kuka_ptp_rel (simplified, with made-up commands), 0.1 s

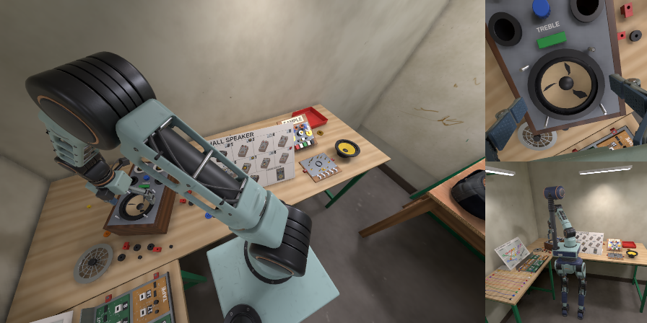R joints -44 43 3 91 -3 46 70, 412 390 935, 0 0 -100, -38 -93 0, 138. Torso joints 419. Base. Head -24 52. Camera -11 104 1548, 56 -25 -79, -41 -91 0

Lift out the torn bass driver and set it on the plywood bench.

PTP_REL {A1 -0.04, A2 0.60, A3 -0.04, A4 -0.01, A5 -0.02, A6 -0.59, A7 0.02}
